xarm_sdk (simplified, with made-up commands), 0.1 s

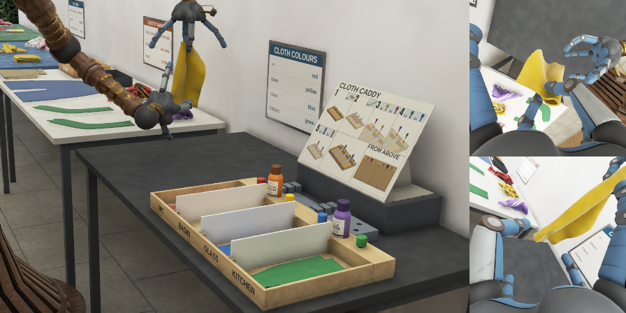R 653 -29 1026, 64 76 0, 76 -64 0, 100, tips 0 -60 179, 141 0 160, 0 60 179, -139 0 161. L 740 14 1214, 0 0 -100, -22 -98 -1, 0, tips 0 4 175, 140 0 161, -1 -15 178, -139 0 161. Base. Camera -271 -2202 1521, 46 84 -29, 88 -48 3
right.set_servo_cartesian([653.2, -28.7, 1026.1, 37.6, -89.8, -167.8])
right.set_gripper_position(433)
right.move_thumb(0.0, -59.6, 178.8)
right.move_index(140.5, -0.3, 160.3)
right.move_middle(0.2, 59.6, 178.8)
right.move_ring(-138.9, 0.0, 161.1)
left.set_servo_cartesian([739.8, 14.1, 1214.5, -179.7, -0.2, -12.7])
left.set_gripper_position(0)
left.move_thumb(0.0, 3.9, 174.7)
left.move_index(139.8, 0.3, 160.6)
left.move_middle(-0.9, -15.1, 178.4)
left.move_ring(-138.7, -0.3, 161.3)
base.move(0.0, 0.0, 0.0)

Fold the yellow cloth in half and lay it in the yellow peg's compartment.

right.set_servo_cartesian([651.9, -28.6, 1024.2, 50.2, -89.9, -177.9])
right.move_thumb(0.0, -60.2, 179.2)
right.move_index(140.1, -0.3, 159.9)
right.move_middle(0.2, 59.2, 178.6)
right.move_ring(-140.0, 0.0, 160.1)
left.set_servo_cartesian([739.3, 13.9, 1213.5, -179.7, -0.2, -17.7])
left.move_thumb(0.0, -2.8, 170.0)
left.move_index(140.6, 0.3, 160.0)
left.move_middle(0.1, -1.6, 171.2)
left.move_ring(-140.0, -0.3, 160.1)
